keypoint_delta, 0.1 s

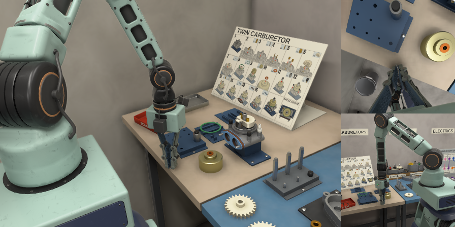R -55 591 836, -1 100 0, 91 0 -41, 6. Base. Camera 610, -4 46 89, 100 9 0

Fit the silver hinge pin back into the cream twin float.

R500500500496500503504500499 B500500500
